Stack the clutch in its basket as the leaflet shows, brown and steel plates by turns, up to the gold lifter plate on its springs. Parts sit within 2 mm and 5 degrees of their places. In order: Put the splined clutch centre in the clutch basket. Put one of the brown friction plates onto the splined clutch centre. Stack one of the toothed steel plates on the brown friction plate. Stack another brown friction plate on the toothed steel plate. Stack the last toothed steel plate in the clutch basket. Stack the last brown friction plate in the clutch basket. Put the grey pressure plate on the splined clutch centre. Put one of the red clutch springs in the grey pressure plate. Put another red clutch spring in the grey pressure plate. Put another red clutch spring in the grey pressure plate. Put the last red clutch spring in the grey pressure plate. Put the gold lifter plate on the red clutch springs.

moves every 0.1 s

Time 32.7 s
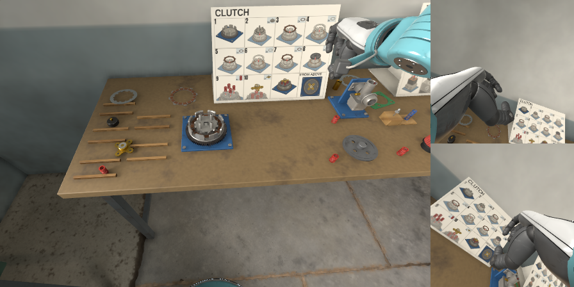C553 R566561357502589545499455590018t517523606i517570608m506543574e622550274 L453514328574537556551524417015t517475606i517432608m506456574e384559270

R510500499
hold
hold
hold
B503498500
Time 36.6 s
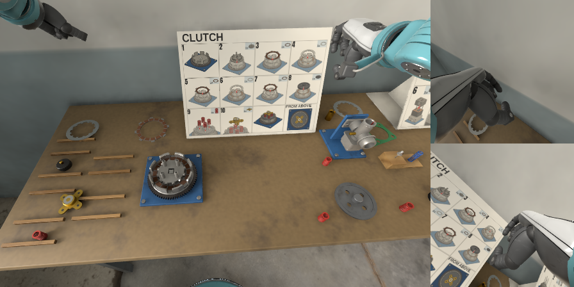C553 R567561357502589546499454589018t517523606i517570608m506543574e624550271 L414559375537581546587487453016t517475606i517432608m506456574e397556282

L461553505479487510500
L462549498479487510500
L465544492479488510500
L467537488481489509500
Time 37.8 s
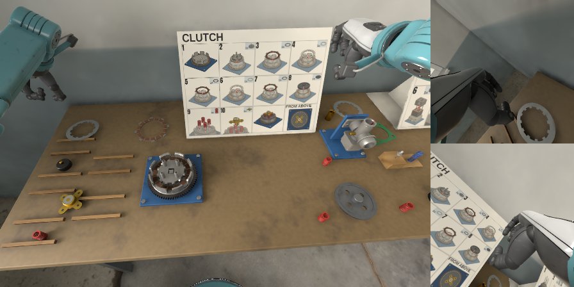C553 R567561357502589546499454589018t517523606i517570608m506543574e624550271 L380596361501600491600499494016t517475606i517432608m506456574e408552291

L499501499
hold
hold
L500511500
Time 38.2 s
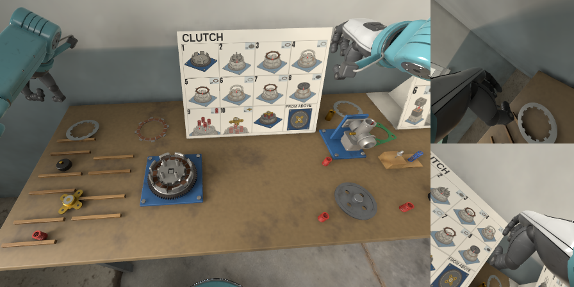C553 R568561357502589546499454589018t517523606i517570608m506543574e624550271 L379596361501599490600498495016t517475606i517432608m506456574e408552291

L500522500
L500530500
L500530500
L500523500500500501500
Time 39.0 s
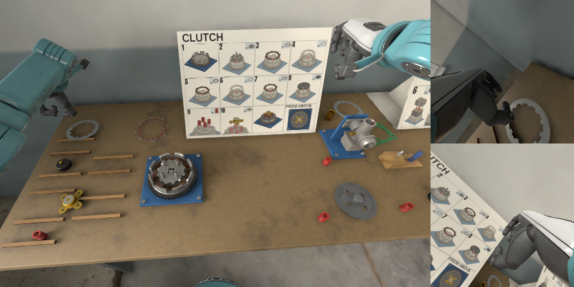C553 R568561357502589546499454589018t517523606i517570608m506543574e624550271 L379611361500599490600499495016t517475606i517432608m506456574e412557291

hold
hold
hold
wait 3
L499508497504499500500
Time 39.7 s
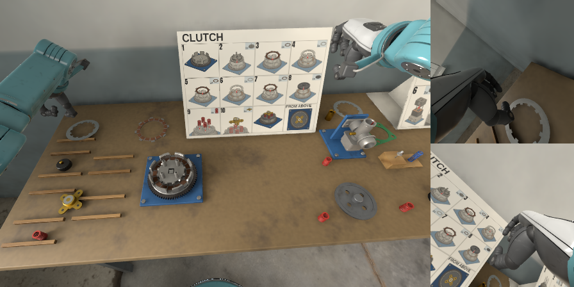C553 R568561357502589546499454589018t517523606i517570608m506543574e624550271 L379611361500600491600499495016t517475606i517432608m506456574e412557291

L499516493508499500500
L498522492508499500500
L499523494505499500500
L501521497
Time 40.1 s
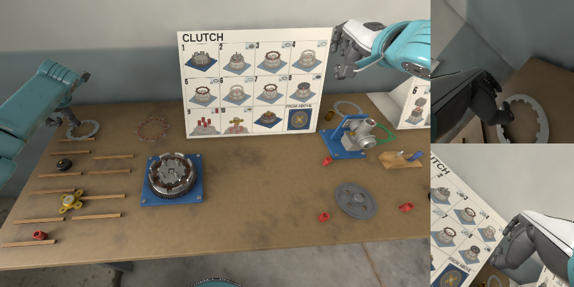C553 R568561357502589546499454589018t517523606i517570608m506543574e624550271 L379621358500600500600500496016t517475606i517432608m506456574e405566284

L500517499501500500500
L500513500
L500510500
L500506501
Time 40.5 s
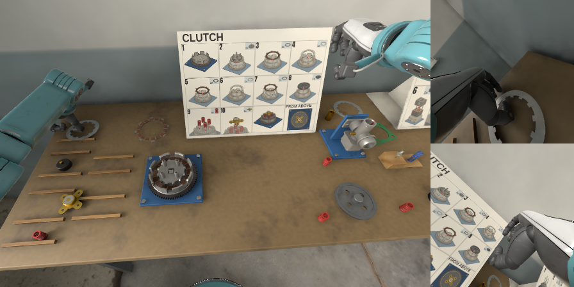C553 R568561357502589546499454589018t517523606i517570608m506543574e624550271 L379625358500600500600500496015t517475606i517432607m506456574e407568284

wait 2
Lt501498501i500502501
Lt501496501i500504501
hold
Lt500496500i500505501
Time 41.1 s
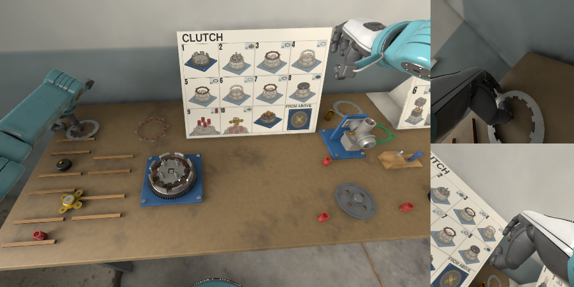C553 R567561357502589546499454589018t517523606i517570608m506543574e624550272 L379625359500600501600500496011t517472607i518435607m506456574e407568284

L500502499t500497500i500505501
hold
Lt500498500i500505500
Lt500497500i500505500
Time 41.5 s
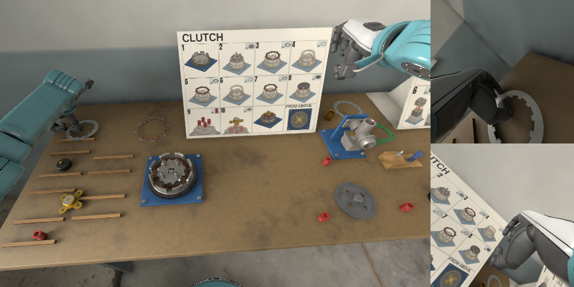C553 R567561357502589546499454589018t517523606i517570608m506543574e624550271 L379625359500600501600500496006t517469607i518440608m506456574e407568284

Li500505500
Lt500501500i500501500
Lt501497498i501504498m500500499
Lt501493496i501507496m500500497
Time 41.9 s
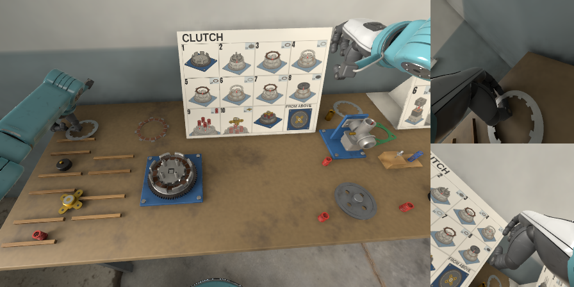C553 R567561357502589546499454589018t517523606i517570608m506543574e624550271 L379625359500600501600500496004t517468607i518442608m506456574e407568284

Lt501489494i502510494
Lt501492496i502507496m500500497
Lt500495498i501507497m500500497
Lt500498501i501504499m500500497
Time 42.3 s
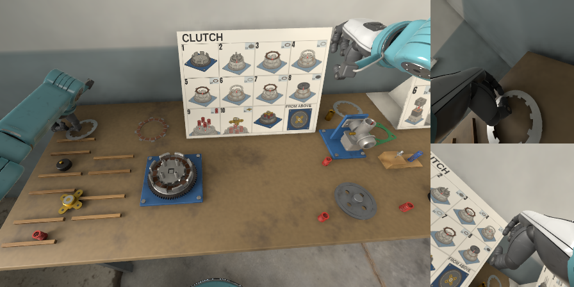C553 R567561357502589546499454589018t517523606i517570608m506543574e624550272 L379625359500600501600500496001t518465605i519443607m506456570e407568284

Lt500500501m500500497
L500500500m500500499
L500497500
L500492499
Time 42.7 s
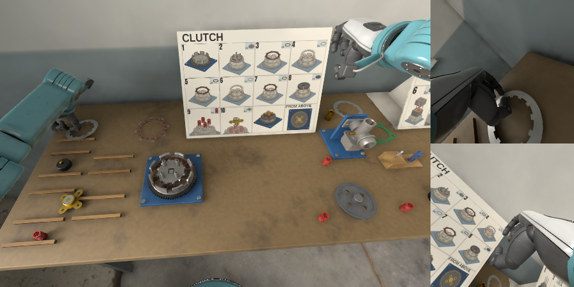C553 R568561357502589546499454589018t517523606i517570608m506543574e624550271 L379625358500600500600500496001t518466606i519443608m506456568e407568284

L499485499t500499499i500503498m500500502
L501480499
L511474497501505500500
L523471492501511500500
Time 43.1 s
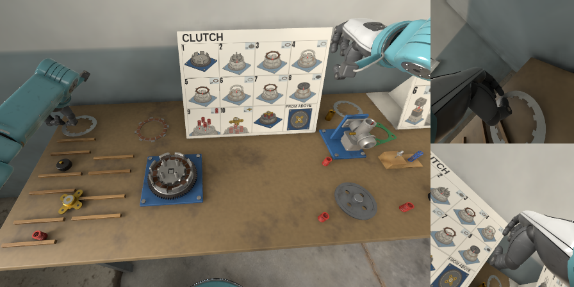C553 R567561357502589546499454589018t517523606i517570608m506543574e624550271 L381617358500600501600500493001t518466606i519444607m506456569e403567282

L532473487501515500500
L537475486501517501500
L539476486501518501500
L540477486501519500500e488499490
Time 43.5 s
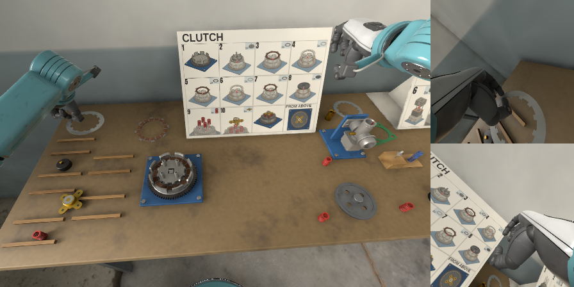C553 R568561357502589546499454589018t517523606i517570608m506543574e624550271 L395605353498600504595503470001t518466606i519444607m506456569e396570275

L540478486501519500500
L540480486501519500500
L540483486501518500500
L539486486501518500500
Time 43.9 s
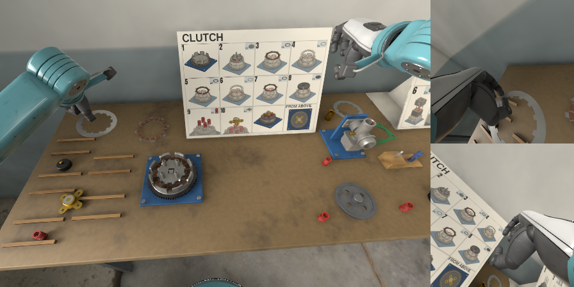C553 R568561357502589546499454589018t517523606i517570608m506543574e624550271 L410598348499600506585504448001t518466606i519444607m506456569e393570272

L540490486502519500500
L540493486502519500500
L539497486501518500500e501502500
L539500486501518500500e502502500
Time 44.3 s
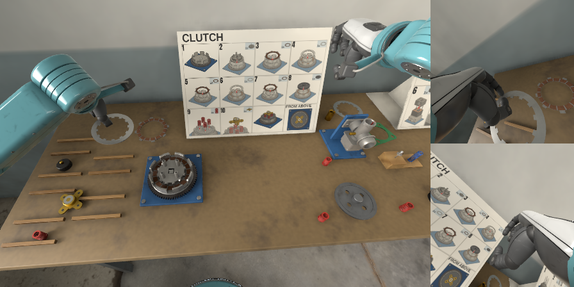C553 R568561357502589546499454589018t517523606i517570608m506543574e624550271 L429594341500600509566507425001t518466606i519444607m506456569e393571272

L539503486502519499500e503505499
L539507486502519499500e504508498
L539511487502518499500e505509499
L539513486501518499500
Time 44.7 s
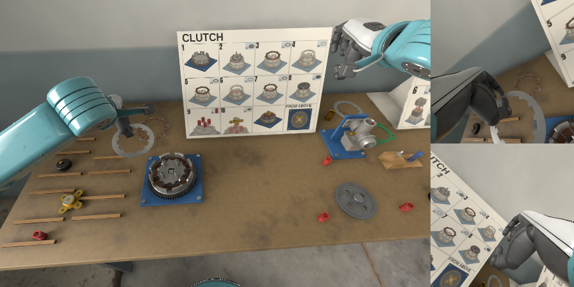C553 R567561357502589546499454589018t517523606i517570608m506543574e624550271 L443596336503599512547509412001t518466606i519444607m506456569e395574271

L539515486501518499500
L538515486502518499500
L537516486502518499500
L535514487502517499500
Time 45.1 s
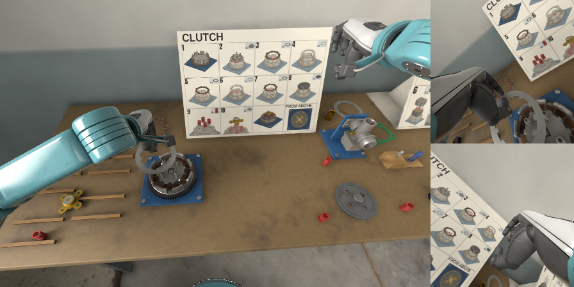C553 R567561357502589546499454589018t517523606i517570608m506543574e624550271 L462603330508599513519511402001t518466606i519444607m506456569e398579270

L528511491501513499500
L518507494501509499500
L510504497501505500500
L505502498500502500500
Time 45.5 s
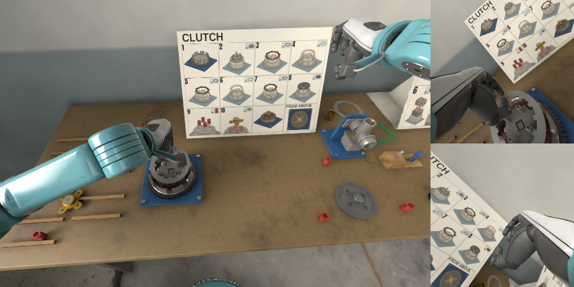C553 R568561357502589546499454589018t517523606i517570608m506543574e624550271 L471606327510599514505513401001t518466606i519444607m506456569e400581270

hold
hold
hold
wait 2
L500502500499501500500
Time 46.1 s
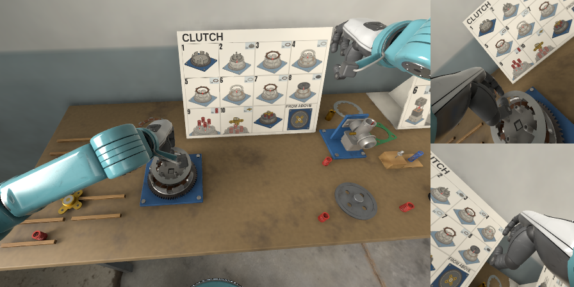C553 R568561357502589546499454589018t517523606i517570608m506543574e624550271 L471606326510599513504513401001t518466606i519444607m506456569e401581270

L499504500497501500500e498496501
L499505500495501500500
L499505500495501500500
L499505500495502500500
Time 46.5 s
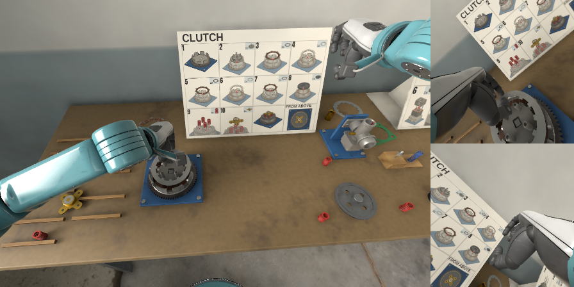C553 R568561357502589546499454589018t517523606i517570608m506543574e624550271 L471609326510599507502506400001t518466606i519444607m506456569e400580271

L499505500495502500500
L499505500495501500500
L500505500495501500500
L500505501496501500500
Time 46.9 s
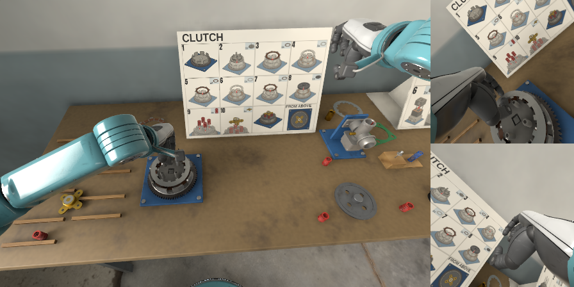C553 R568561357502589546499454589018t517523606i517570608m506543574e624550271 L471611326510599499500499400001t518466606i519444607m506456569e400580271

L500505501
L500506500499500500500
L500506499
L500506500
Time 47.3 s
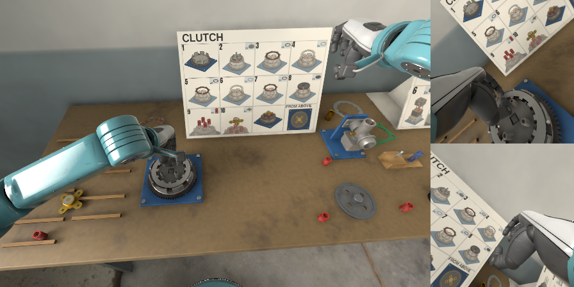C553 R567561357502589546499454589018t517523606i517570608m506543574e624550271 L471613326510599498500498400001t518466606i519444607m506456569e401581271

L499506500
L500499500t499498498i500502500
hold
L501498500
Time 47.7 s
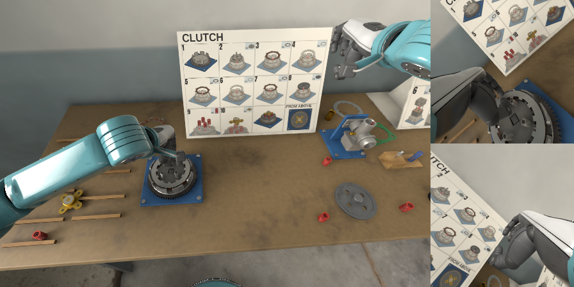C553 R568561357502589546499454589018t517523606i517570608m506543574e624550271 L471613326510599498500498400001t518466606i519444607m507456570e401581271

hold
hold
hold
L500493500
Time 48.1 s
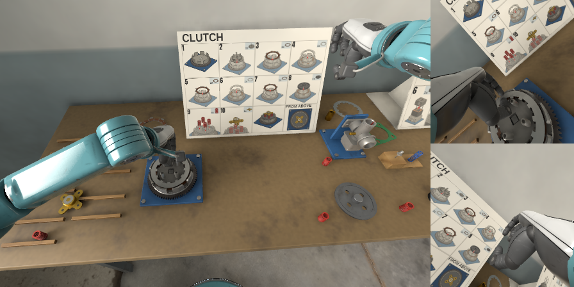C553 R567561357502589546499454589018t517523606i517570608m506543574e624550271 L470613326510599498500497400001t518466606i519444607m507456570e401581271

L500486500
L500483500
L500485500
L500490500
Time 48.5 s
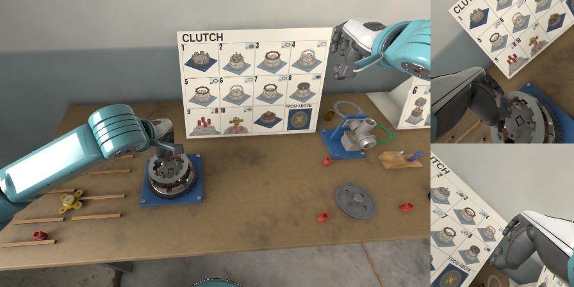C553 R568561357502589546499454589018t517523606i517570608m506543574e624550271 L470607326510599498500498400001t518466606i519444607m507456570e401579273

hold
hold
hold
L501500500500499502500
L501500500501497503500
